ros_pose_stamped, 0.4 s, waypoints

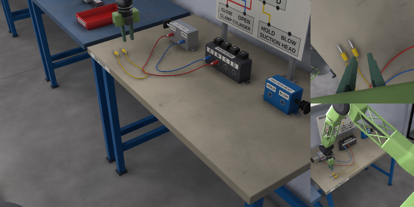R 882 178 56, 1 0 -100, 99 -12 1, 26. Base. Camera 179 -1289 853, 40 71 -58, 85 -52 -5
pose: {position: {x: 0.8815, y: 0.1780, z: 0.0561}, orientation: {x: 0.749, y: 0.663, z: 0.001, w: 0.003}}
gripper: {position: 0.0256}
base: {forward: 0.0000, left: 0.0000, turn_left: 0.000}

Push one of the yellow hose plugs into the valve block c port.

pose: {position: {x: 0.8573, y: 0.1823, z: 0.0538}, orientation: {x: 0.699, y: 0.715, z: 0.002, w: 0.001}}
